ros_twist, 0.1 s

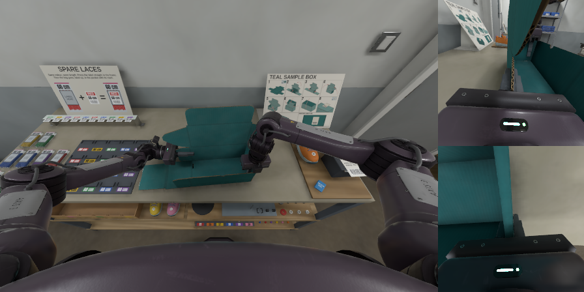R 442 -142 894, 0 1 -100, 12 -99 -1, 10. L 528 132 928, 3 -100 -6, -100 -3 -2, 3. Base. Head 0 52. Camera 127 5 1495, 61 0 -79, 0 -100 0

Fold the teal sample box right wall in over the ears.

right_twist: {linear: {x: 0.000, y: 0.000, z: 0.000}, angular: {x: 0.00, y: 0.00, z: 0.00}}
right_gripper: {position: 0.018}
left_twist: {linear: {x: 0.000, y: 0.000, z: 0.000}, angular: {x: 0.00, y: 0.00, z: 0.00}}
left_gripper: {position: 0.000}
cmd_vel: {linear: {x: 0.000, y: 0.000}, angular: {z: 0.00}}
head: {pan: 0.00, tilt: 0.00}
